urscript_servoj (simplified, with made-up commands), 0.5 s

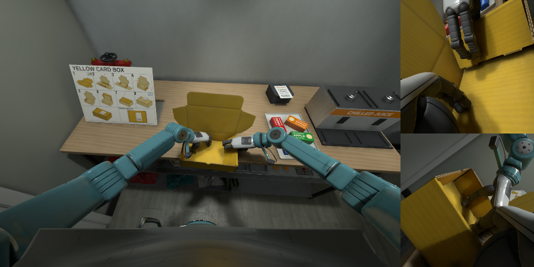R joints 35 35 -54 71 101 -41 -94, 479 -155 796, 28 19 -94, 8 97 22, 41, tips 16 21 124, 22 76 125, 4 78 125. L joints 39 6 -52 60 46 -45 -26, 493 -5 777, 1 0 -100, -54 84 0, 64, tips 15 -8 124, 21 -86 125, 4 -88 125. Torso joints 384. Base. Head 0 54. Camera 114 0 1430, 58 0 -81, 0 -100 0
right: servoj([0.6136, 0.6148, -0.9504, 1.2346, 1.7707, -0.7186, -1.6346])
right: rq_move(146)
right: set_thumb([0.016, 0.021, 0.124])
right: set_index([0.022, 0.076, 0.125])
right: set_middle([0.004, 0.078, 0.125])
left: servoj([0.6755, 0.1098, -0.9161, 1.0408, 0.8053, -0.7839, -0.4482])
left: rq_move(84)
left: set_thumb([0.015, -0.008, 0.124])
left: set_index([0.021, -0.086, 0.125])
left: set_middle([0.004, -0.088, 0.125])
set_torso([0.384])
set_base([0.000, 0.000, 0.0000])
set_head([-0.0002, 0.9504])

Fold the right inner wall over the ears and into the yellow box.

right: servoj([0.6195, 0.5962, -0.9399, 1.1897, 1.7880, -0.7406, -1.6789])
right: rq_move(212)
right: set_thumb([0.016, 0.037, 0.121])
right: set_index([0.021, 0.062, 0.123])
right: set_middle([0.004, 0.071, 0.124])
left: servoj([0.6768, 0.1000, -0.9212, 1.0058, 0.8090, -0.7811, -0.4597])
left: rq_move(65)
left: set_thumb([0.014, -0.004, 0.124])
left: set_index([0.022, -0.087, 0.125])
left: set_middle([0.004, -0.094, 0.126])
set_base([0.000, 0.000, 0.0001])
